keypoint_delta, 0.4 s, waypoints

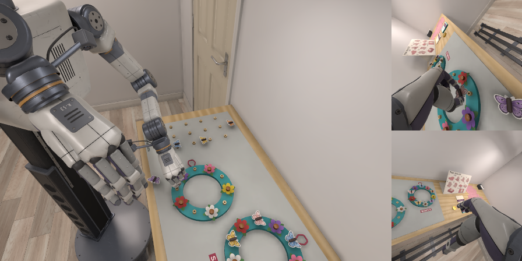R -138 294 221, 0 100 0, 87 0 -50, 96, tips 15 -12 123, 21 106 124, 4 106 125, -13 107 122, -28 104 102. L -77 719 488, 26 96 7, -31 1 95, 11, tips 15 -28 124, 15 -64 125, 6 -44 67, -10 -42 59, -21 -41 53. Base. Camera 800, 0 68 73, 100 0 0

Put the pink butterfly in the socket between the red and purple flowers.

R500500500 L501519505505502480499500500t500494499i501506498m500500500r500501500l500500500 B500500500
